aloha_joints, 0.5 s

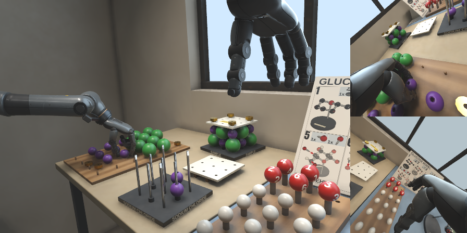R joints -5 135 -15 134 65 -21 72, 502 -340 293, 0 0 -100, 100 0 0, 96, tips 17 -13 122, 29 106 123, 6 107 125, -18 107 121. L joints 4 49 -29 107 40 -47 7, 526 250 29, 0 -1 -100, -88 47 0, 17, tips 17 -22 124, 25 -67 125, 6 -44 75, -13 -40 67. Torso joints 735. Base. Camera 174 -570 329, 57 80 -20, 80 -59 -8
[0.066, 0.849, -0.511, 1.862, 0.695, -0.816, 0.118, 0.18, 0.017, -0.022, 0.124, 0.025, -0.067, 0.125, 0.006, -0.044, 0.075, -0.013, -0.040, 0.067, -0.092, 2.354, -0.261, 2.334, 1.134, -0.365, 1.256, 1.00, 0.017, -0.013, 0.122, 0.029, 0.106, 0.123, 0.006, 0.107, 0.125, -0.018, 0.107, 0.121, 0.735, 0.000, 0.000, 0.000]

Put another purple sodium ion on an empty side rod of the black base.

[0.064, 0.869, -0.493, 1.909, 0.702, -0.851, 0.140, 0.00, 0.019, -0.041, 0.120, 0.024, -0.053, 0.121, 0.006, -0.044, 0.070, -0.013, -0.041, 0.061, -0.092, 2.354, -0.262, 2.334, 1.134, -0.364, 1.255, 1.00, 0.017, -0.013, 0.122, 0.029, 0.106, 0.124, 0.006, 0.107, 0.125, -0.018, 0.107, 0.121, 0.735, 0.000, 0.000, 0.000]
